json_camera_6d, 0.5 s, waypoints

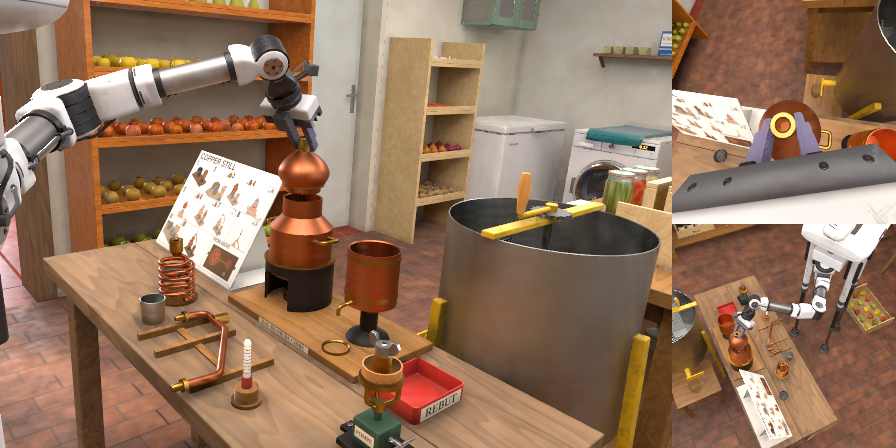R -66 -172 1234, 26 60 76, 88 18 -44, 29. Base. Camera 567, 6 -96 -28
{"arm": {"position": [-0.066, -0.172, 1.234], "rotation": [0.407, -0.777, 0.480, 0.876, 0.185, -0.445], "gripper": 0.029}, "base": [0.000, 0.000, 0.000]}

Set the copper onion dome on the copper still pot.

{"arm": {"position": [-0.068, -0.145, 1.242], "rotation": [0.407, -0.777, 0.480, 0.876, 0.185, -0.445], "gripper": 0.000}, "base": [0.000, 0.000, 0.000]}
